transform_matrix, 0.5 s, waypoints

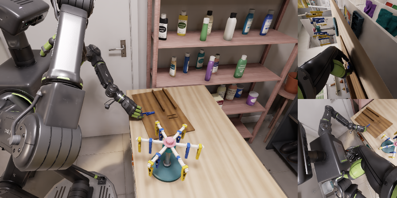R 173 -91 526, -82 1 -57, 42 68 -60, 49, tips 15 15 124, 21 79 125, 4 79 125, -12 80 122, -27 82 110. L 423 238 19, 77 23 -60, -28 96 1, 14, tips 15 -27 124, 15 -68 126, 6 -44 74, -10 -40 66, -21 -39 59. Base. Camera 437 -623 759, 3 81 -59, 100 -2 2
right matrix: -0.378 0.421 -0.825 0.173 0.736 0.677 0.009 -0.091 0.563 -0.603 -0.566 0.526; gripper: 0.049; thumb: 0.015 0.015 0.124; index: 0.021 0.079 0.125; middle: 0.004 0.079 0.125; ring: -0.012 0.080 0.122; little: -0.027 0.082 0.110
left matrix: -0.576 -0.275 0.770 0.423 -0.153 0.961 0.229 0.238 -0.803 0.014 -0.596 0.019; gripper: 0.014; thumb: 0.015 -0.027 0.124; index: 0.015 -0.068 0.126; middle: 0.006 -0.044 0.074; ring: -0.010 -0.040 0.066; little: -0.021 -0.039 0.059
base: 0.000 0.000 0.000

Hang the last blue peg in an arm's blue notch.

right matrix: -0.378 0.422 -0.824 0.173 0.735 0.678 0.010 -0.091 0.563 -0.602 -0.566 0.526; gripper: 0.050; index: 0.021 0.080 0.125; ring: -0.012 0.079 0.122
left matrix: -0.577 -0.276 0.769 0.423 -0.153 0.961 0.229 0.238 -0.802 0.014 -0.597 0.019; gripper: 0.000; thumb: 0.015 -0.033 0.124; index: 0.015 -0.060 0.125; middle: 0.006 -0.043 0.074
